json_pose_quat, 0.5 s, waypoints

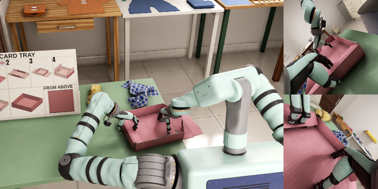R 567 89 13, 3 1 -100, 97 22 3, 81, tips 13 -8 103, 18 89 104, 4 90 105. L 526 257 38, 2 -9 -100, -21 97 -9, 40, tips 13 -15 104, 18 -67 105, 3 -68 105. Base. Camera -542 397 972, 81 -15 -57, -16 -99 3
{"right": {"position": [0.567, 0.089, 0.013], "rotation": [0.008, 0.623, 0.782, 0.011], "gripper": 0.081, "thumb": [0.013, -0.008, 0.103], "index": [0.018, 0.089, 0.104], "middle": [0.004, 0.090, 0.105]}, "left": {"position": [0.526, 0.257, 0.038], "rotation": [0.007, -0.104, 0.994, -0.044], "gripper": 0.040, "thumb": [0.013, -0.015, 0.104], "index": [0.018, -0.067, 0.105], "middle": [0.003, -0.068, 0.105]}, "base": [0.000, 0.000, 0.000]}

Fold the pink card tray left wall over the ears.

{"right": {"position": [0.567, 0.087, 0.004], "rotation": [0.001, 0.627, 0.779, 0.003], "gripper": 0.070, "thumb": [0.016, -0.007, 0.103], "middle": [0.001, 0.083, 0.107]}, "left": {"position": [0.527, 0.257, 0.033], "rotation": [0.004, -0.104, 0.994, -0.036], "gripper": 0.028, "thumb": [0.013, -0.021, 0.103], "index": [0.018, -0.061, 0.104], "middle": [0.003, -0.063, 0.105]}}
